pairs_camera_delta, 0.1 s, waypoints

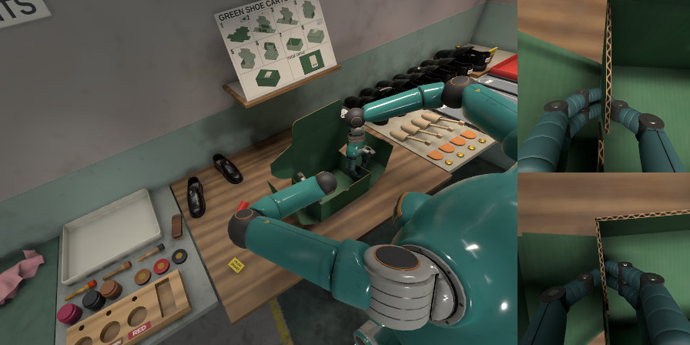R 398 3 1018, 24 84 49, -86 41 -29, 0, tips 0 -8 144, 12 7 145, -12 9 147. L 174 106 998, -12 31 94, 84 -47 27, 0, tips 0 6 144, 12 -8 147, -12 -7 146. Base. Camera 824, -14 -70 -70

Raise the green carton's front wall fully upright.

R: position x=+4 y=-5 z=-4 rotation rx=+0.2 ry=+0.1 rz=-0.2 grip=+10 thumb thumb_x=+0 thumb_y=-7 thumb_z=+0 index index_x=+0 index_y=+7 index_z=+0 middle middle_x=+0 middle_y=+7 middle_z=-1 | L: position x=+2 y=+5 z=+3 rotation rx=-0.5 ry=+0.2 rz=-0.3 thumb thumb_x=+0 thumb_y=-22 thumb_z=-13 index index_x=+0 index_y=+15 index_z=-6 middle middle_x=+0 middle_y=+24 middle_z=-14 | base forward=+1 left=+0 turn_left=+0.0
